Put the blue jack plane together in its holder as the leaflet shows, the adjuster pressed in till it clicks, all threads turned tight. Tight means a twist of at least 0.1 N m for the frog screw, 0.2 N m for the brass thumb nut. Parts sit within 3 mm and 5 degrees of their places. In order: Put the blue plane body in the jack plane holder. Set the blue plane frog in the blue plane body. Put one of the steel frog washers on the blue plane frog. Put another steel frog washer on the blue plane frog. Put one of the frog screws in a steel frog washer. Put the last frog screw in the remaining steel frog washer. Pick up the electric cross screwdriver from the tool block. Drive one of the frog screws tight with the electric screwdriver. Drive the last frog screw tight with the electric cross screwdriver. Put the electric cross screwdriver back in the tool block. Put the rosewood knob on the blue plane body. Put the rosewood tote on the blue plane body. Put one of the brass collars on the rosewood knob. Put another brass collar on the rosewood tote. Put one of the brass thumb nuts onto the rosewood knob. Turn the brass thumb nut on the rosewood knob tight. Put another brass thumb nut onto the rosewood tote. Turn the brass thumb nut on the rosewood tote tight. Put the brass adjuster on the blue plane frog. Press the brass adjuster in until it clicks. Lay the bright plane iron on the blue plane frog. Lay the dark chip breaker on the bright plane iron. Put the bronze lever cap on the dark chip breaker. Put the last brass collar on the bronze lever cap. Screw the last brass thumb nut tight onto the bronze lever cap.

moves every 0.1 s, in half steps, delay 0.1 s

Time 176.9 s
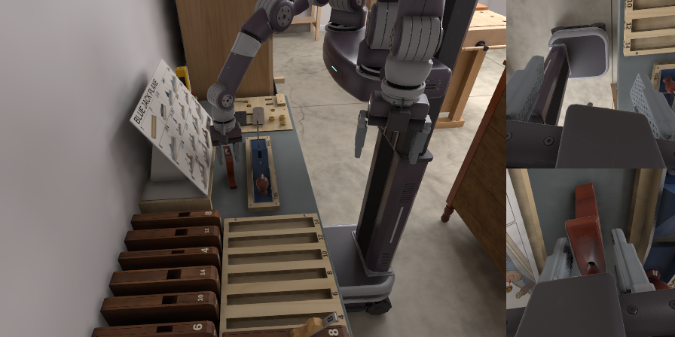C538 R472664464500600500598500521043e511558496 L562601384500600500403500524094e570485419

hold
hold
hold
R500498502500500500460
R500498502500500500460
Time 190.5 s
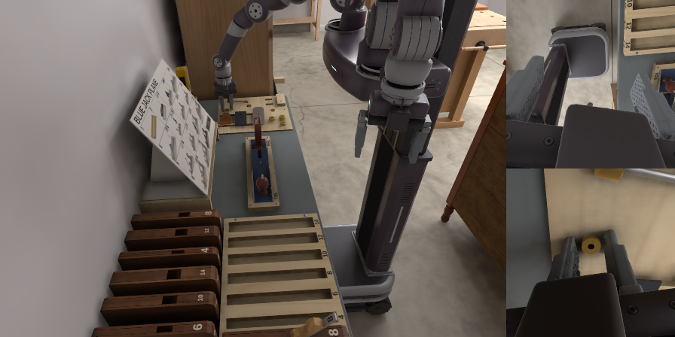C538 R459679585500600500595500530030e502569570 L562601384500600500403500524094e570485418

R502504500
R502498500
hold
hold
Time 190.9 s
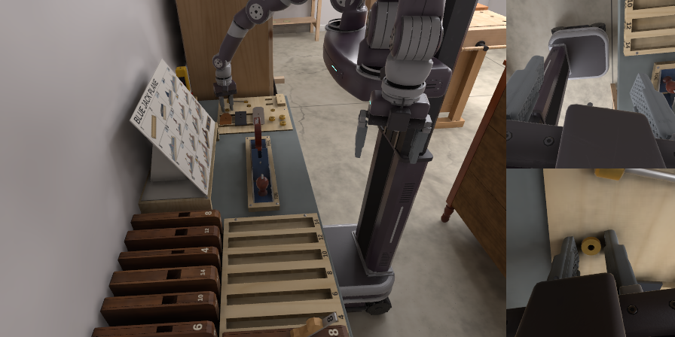C538 R459679585500600500595500530030e502569570 L562601384500600500403500524094e570485418

hold
hold
hold
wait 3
R502496500500500500496
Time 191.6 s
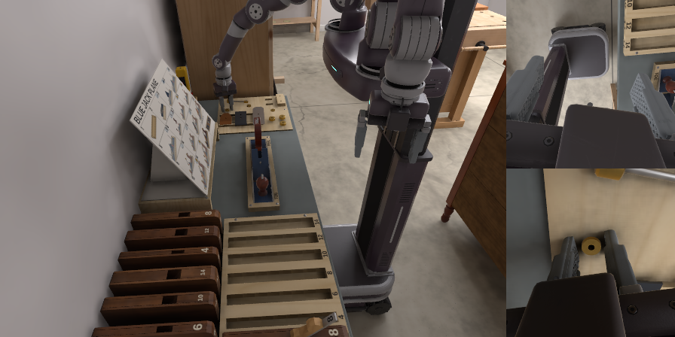C538 R458679585500600500595500531030e502569570 L562601384500600500403500524094e570485418

hold
R502498500500500500496
hold
R502498502500500502496
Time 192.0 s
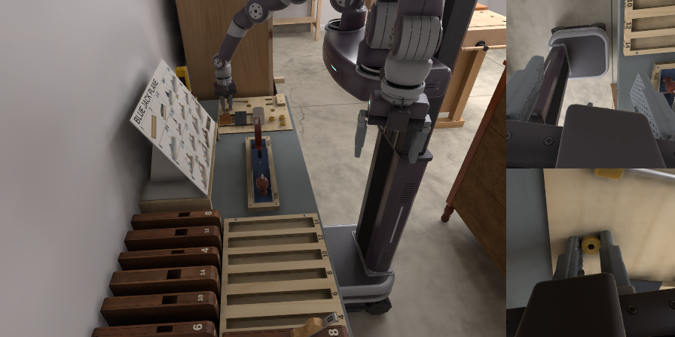C538 R458679585500600500595500530022e502569570 L562601384500600500403500524094e570485418

hold
R502498500500500500496
hold
hold
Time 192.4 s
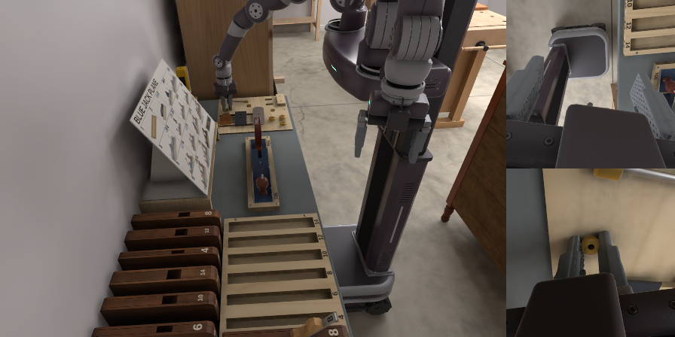C538 R459679585500600500595500530019e502569570 L562601384500600500403500524094e570485418

hold
R502484498
R503470494
R510462477
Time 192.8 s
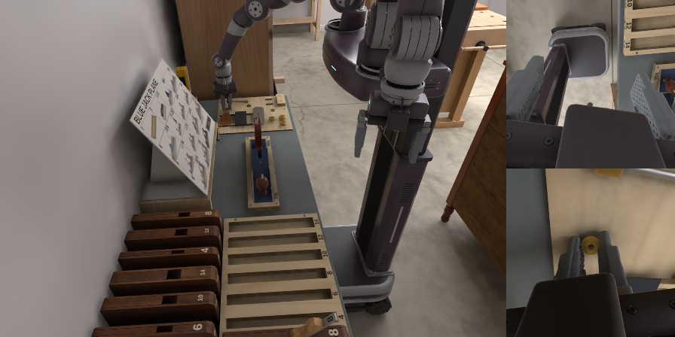C538 R458676585499600501595500531019e501565570 L562601384500600500403500524094e570485418

R516460458
R520456438
R524454419
R525454409
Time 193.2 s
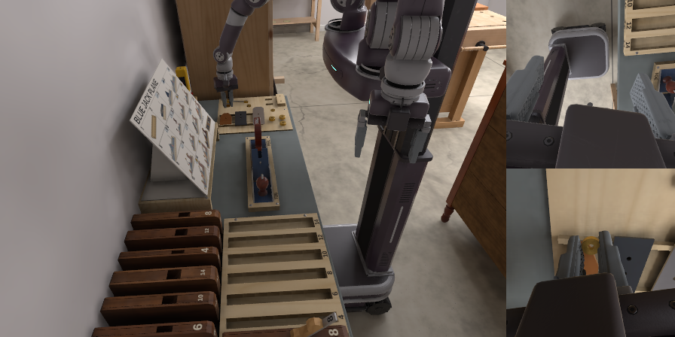C538 R461668574499600501595501530019e500555565 L562601384500600500403500524094e570485418

R525458407
R526462405
R526466403
R524470403
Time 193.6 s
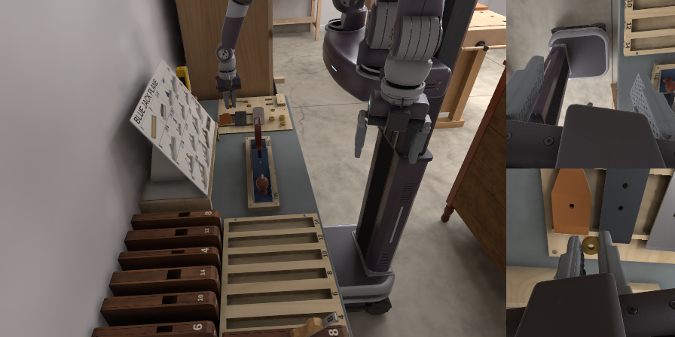C538 R467658550499600501595501530019e501539549 L562601384500600500403500524094e570485418

R526474401
R526476399
R526480397
R526484399
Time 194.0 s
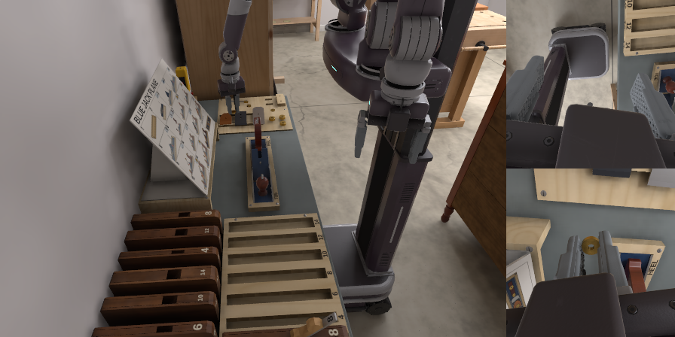C538 R472653528499600501595500530019e503533533 L562601384500600500403500524094e570485418

R526486399
R526490399
R526492399
R528496399
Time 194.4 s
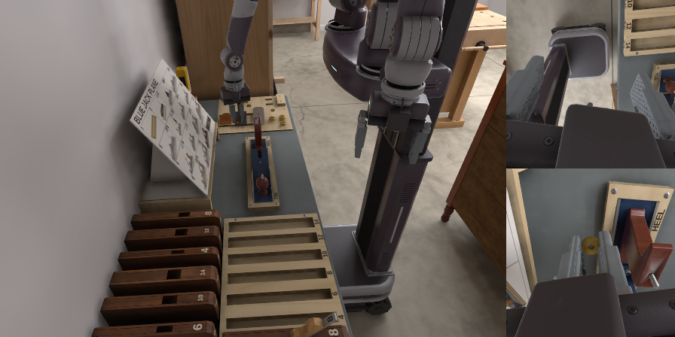C538 R477651508499600501595500531019e507532521 L562601383500600500403500524094e570485418

R528500399
R530502400
R530504398
R530508400
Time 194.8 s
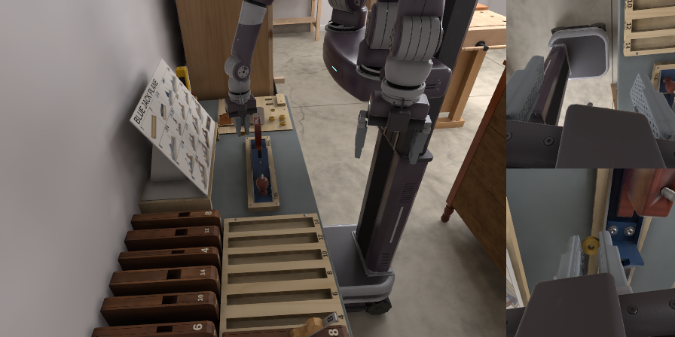C538 R484652482500600501595500530019e514534503 L562601383500600500403500524094e570485419

R532510400
R534510400
R532512402
R533512408
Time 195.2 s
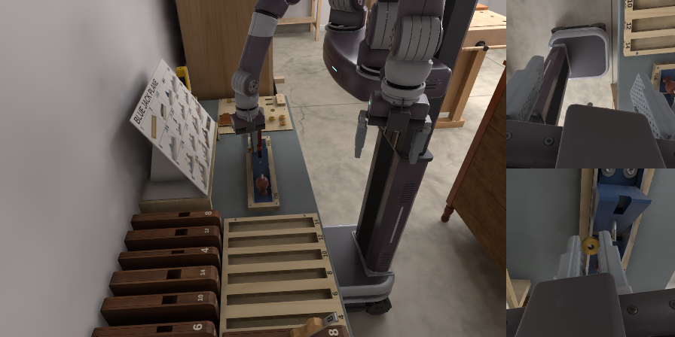C538 R490654463500600501595500530019e518539494 L562601383500600500403500524094e570485419

R530510419
R522504437
R516500456
R508498479
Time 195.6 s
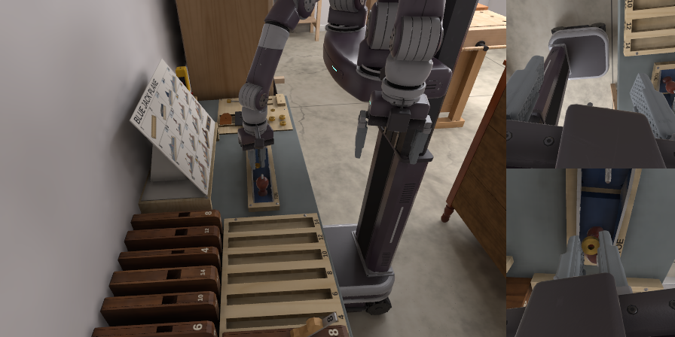C538 R496656446500600501595500530019e524546484 L562601383500600500403500524094e570485419

R504500496500500500500
hold
R502498502
hold
R504498498
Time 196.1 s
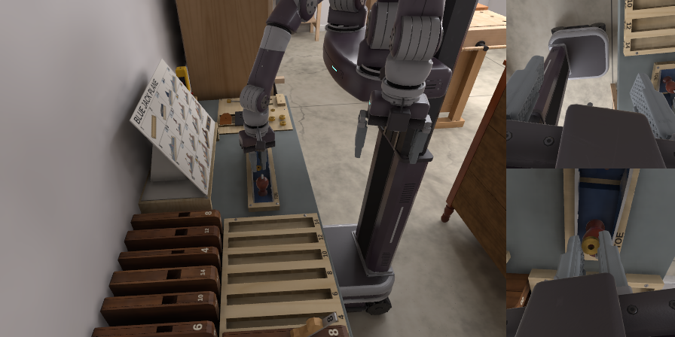C538 R497656445500600501595500531019e525547483 L562601384500600500403500524094e570485419

R505500493
R507500491
R507500493
R507500493
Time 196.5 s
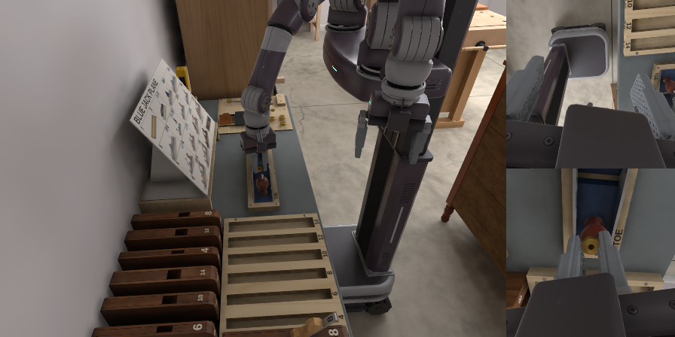C538 R498656443500600501595500530019e526548482 L562601383500600500403500524094e570485419

R507500493
R507498491
R505498491
R505500493
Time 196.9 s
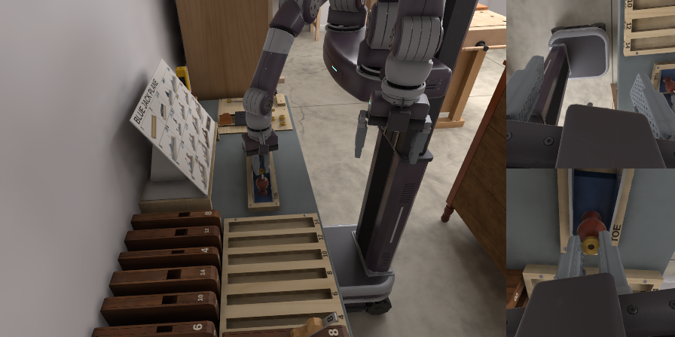C538 R499656441500600501595500531019e527549481 L562601383500600500403500524094e570485419

R504504498
R502506500
R500506502
R500506502
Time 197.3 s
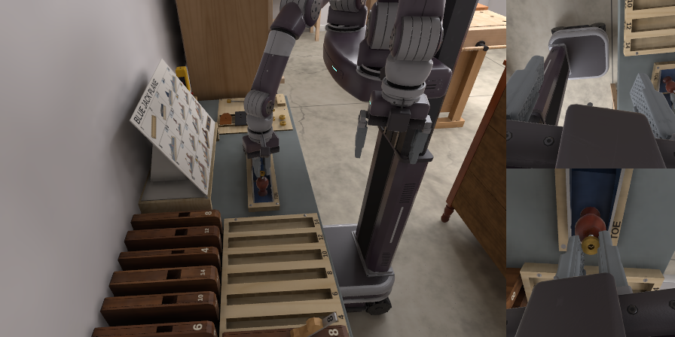C538 R499657440500600501595500530019e527551481 L562601383500600500403500524094e570485419

R502508502
R502508502
R500508502498500500506
R500508502
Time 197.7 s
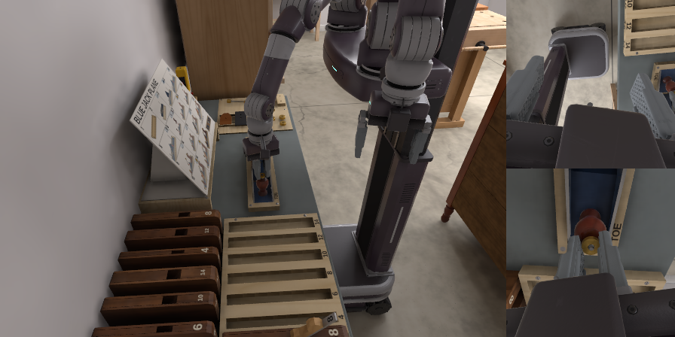C538 R499660440500600500595500531019e527553481 L562601383500600500403500524094e570485419

R502508504
R502506504
R502508502
R500508502
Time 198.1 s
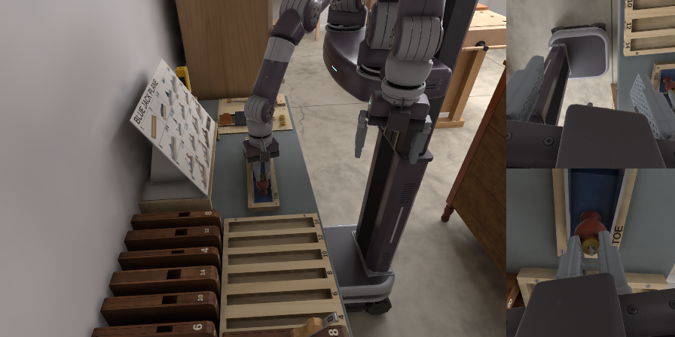C538 R499661440500600500595500531018e527554481 L562601383500600500403500524094e570485419

R502498502500500500506
hold
R500498502
hold
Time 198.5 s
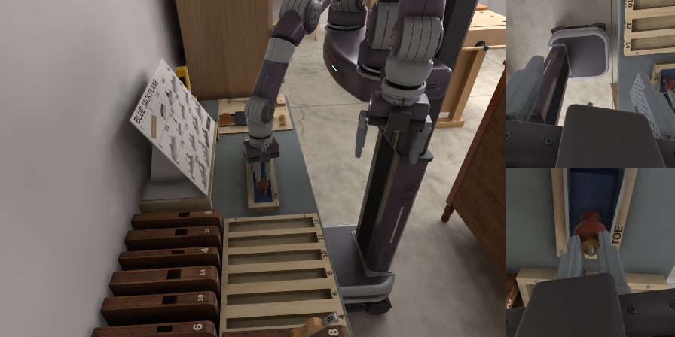C538 R499662440500600500595500530018e527555481 L562601383500600500403500524094e570485419

hold
hold
R502498502500500500512
hold
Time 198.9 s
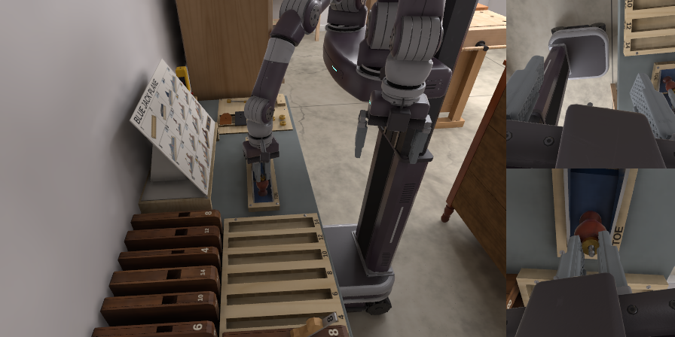C538 R499662440500600500595500530018e527554481 L562601384500600500403500524094e570485419

hold
R500498502
hold
R500484502
R502466502
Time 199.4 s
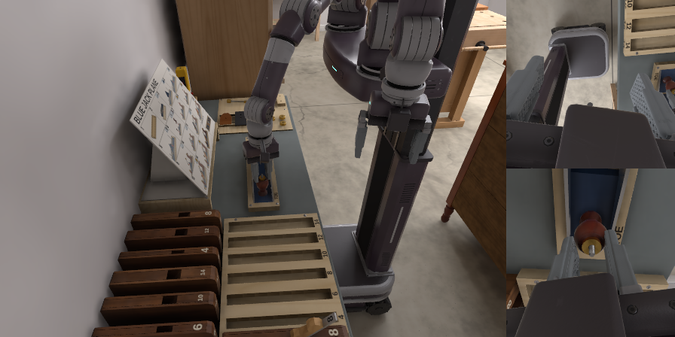C538 R499661440500600500595500531030e527555481 L562601383500600500403500524094e570485419

R503460510
R502462516
R502462534
R502460556
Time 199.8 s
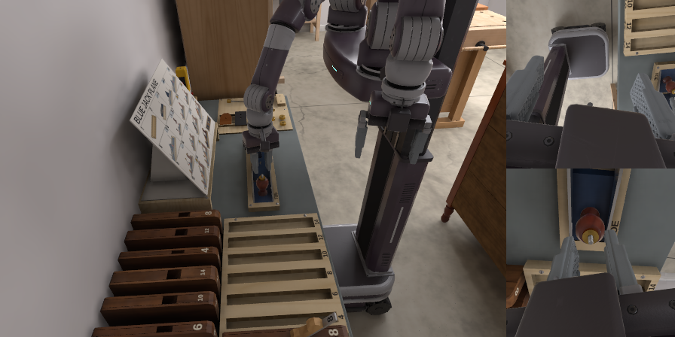C538 R499653442500600500595500531030e527546482 L562601383500600500403500524094e570485419

R500458576
R498458593
R496462601
R497468603
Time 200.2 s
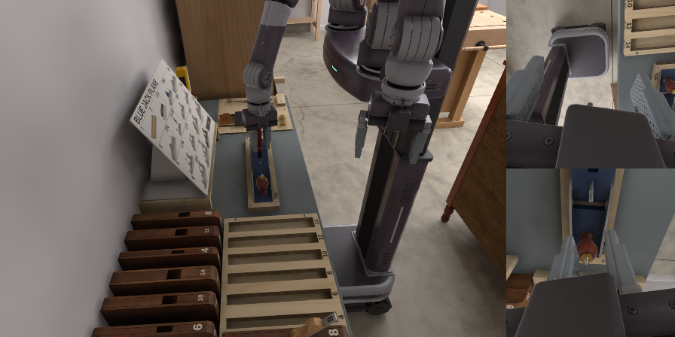C538 R498643462500600499595501530030e525528493 L562601384500600500403500524094e570485419

R495474603
R493478605
R493484605
R491490607
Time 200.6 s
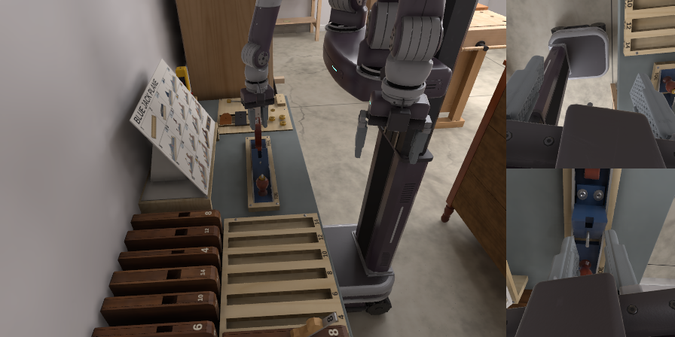C538 R496638485500600499595501530030e522519506 L562601383500600500403500524094e570485419

R491496607
R489502608
R489506608
R491510606
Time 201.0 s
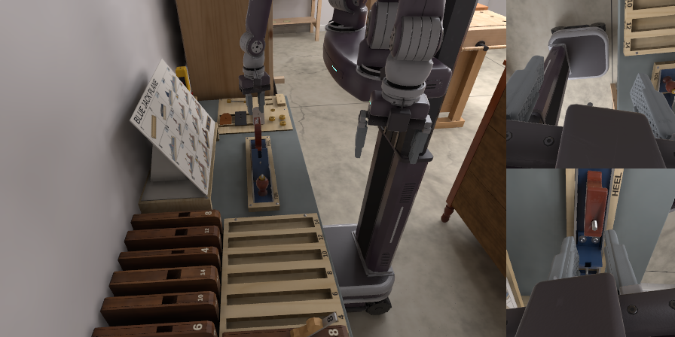C538 R494639508500600499595500531030e517516520 L562601384500600500403500524094e570485418

R489514606
R489520606
R489524606
R488526602
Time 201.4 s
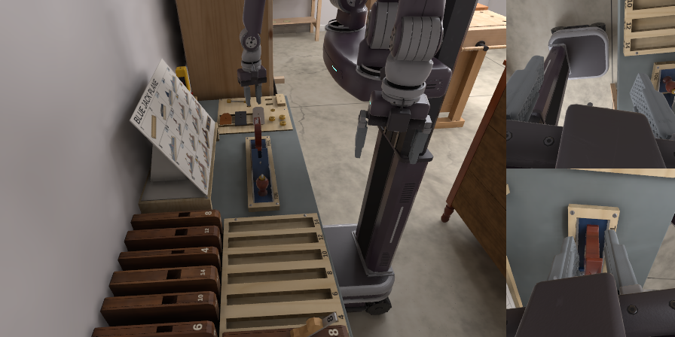C538 R491643531500600499595500530030e512519535 L562601384500600500403500524094e570485418

R490530602
R490536602
R488538600
R488540598502502502500
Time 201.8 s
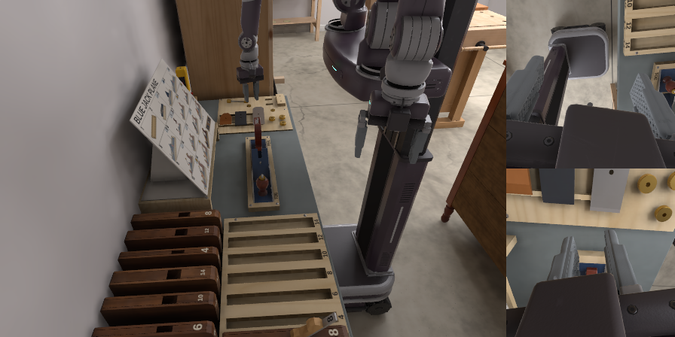C538 R488651553500600499595500530030e508526552 L562601384500600500403500524094e570485418

R490544598
R492548595
R492548593
R492550593
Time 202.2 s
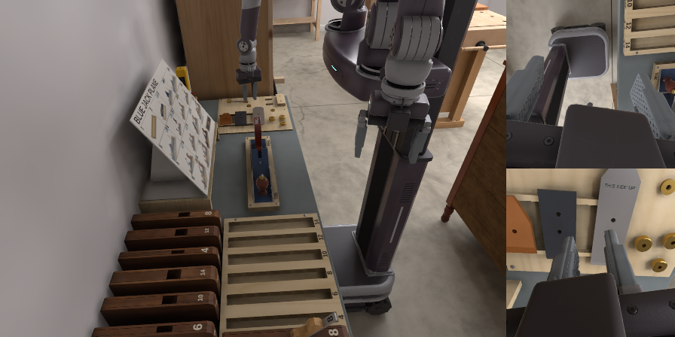C538 R485661574500600499596500530030e507538567 L562601384500600500403500524094e570485418

R493550587
R494548579
R497536565
R499526548
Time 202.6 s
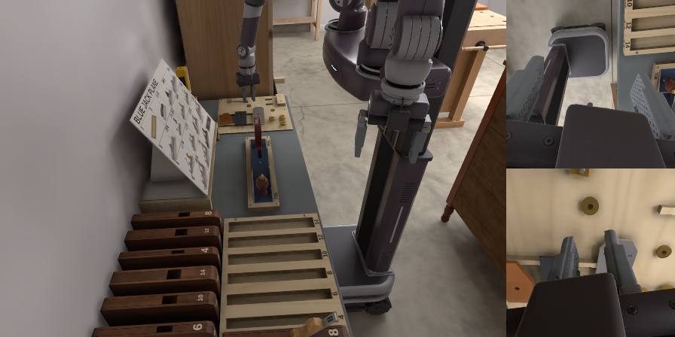C538 R484671591500600500596500530030e509550579 L562601384500600500403500524094e570485418

R501514528
hold
hold
hold
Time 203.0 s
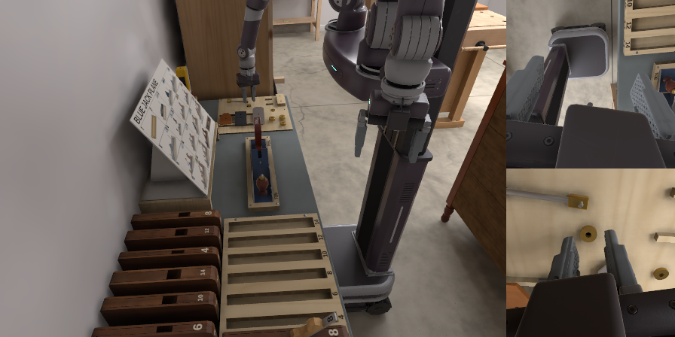C538 R484673594500600500596500530030e509552581 L562601384500600500403500524094e570485418

R500502500
R498506502
R498510502
R500510500
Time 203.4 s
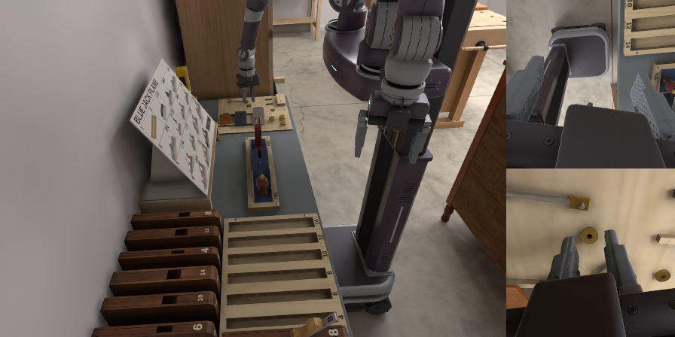C538 R483675594500600500596500530030e509554581 L562601384500600500403500524094e570485418

R500508500500498500500
R498508500
R500510500
R502510500
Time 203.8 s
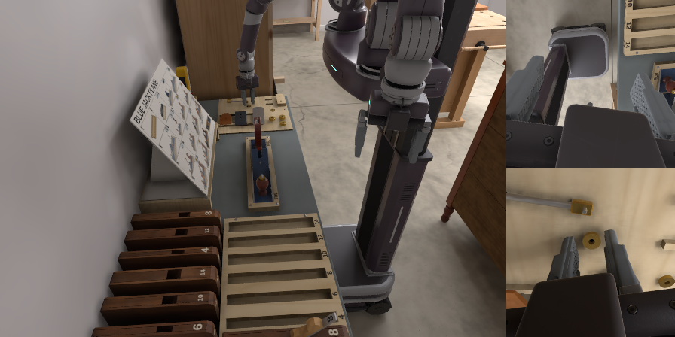C538 R483677594500600500595500530030e509556581 L562601384500600500403500524094e570485418

R502508500
R500506500
R500504500
R502504500
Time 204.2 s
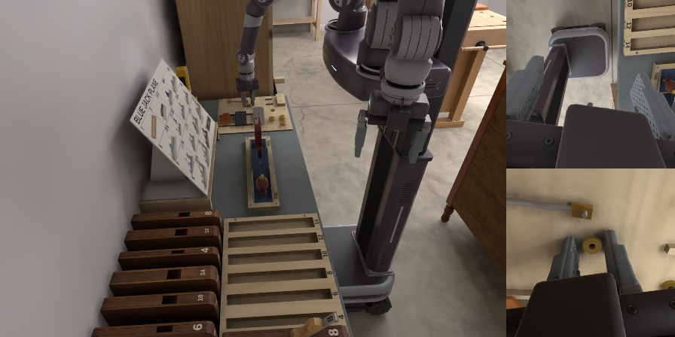C538 R483679594500600500595500530030e509558581 L562601384500600500403500524094e570485418

R502504500
R502504500
R502498500
hold
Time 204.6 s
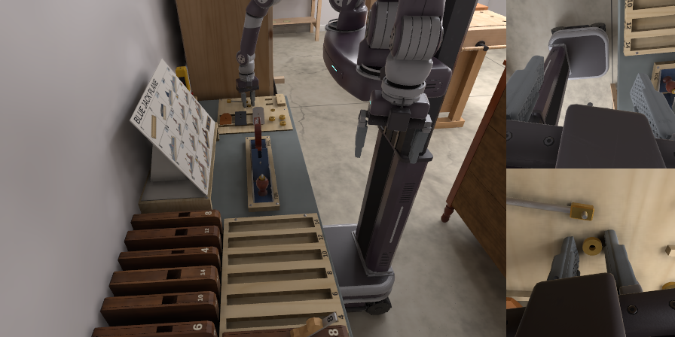C538 R483679594500600500595500530030e509559581 L562601384500600500403500524094e570485418

hold
hold
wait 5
R502498500500500500496
hold
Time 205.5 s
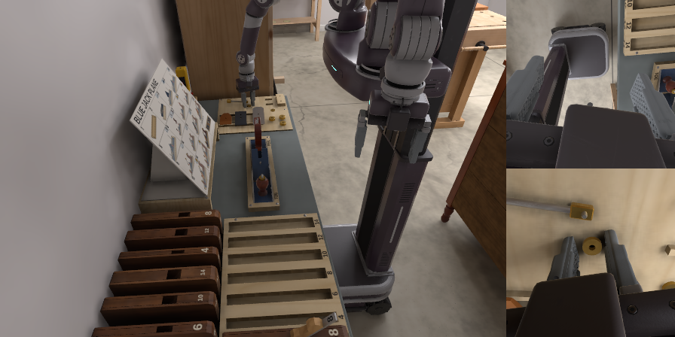C538 R483679594500600500595500530030e509558581 L562601384500600500403500524094e570485418

hold
R502498500500500500496
hold
R502498500500500500496
